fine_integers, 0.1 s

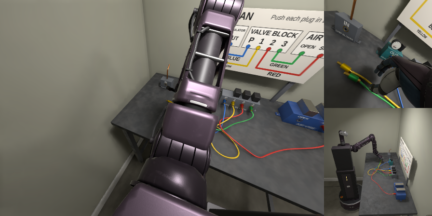R 113 -573 57, 12 -2 -99, -29 -96 -2, 29, tips 13 18 104, 20 60 105, 5 60 105, -9 34 56, -18 32 50. Base. Head -71 48. Camera 75 -78 533, 22 -63 -74, -95 -32 0
11323,-57294,5697,-31003,4639,-1861,2903,1274,1845,10444,1962,6014,10514,513,6002,10479,-860,3404,5560,-1796,3250,5019,0,0,0,-12407,8346

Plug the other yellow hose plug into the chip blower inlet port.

11282,-57261,5671,-30963,4610,-1877,2892,1288,1852,10446,1961,6080,10545,509,6079,10488,-863,3409,5578,-1717,3241,5010,12,-8,-4,-12403,8346
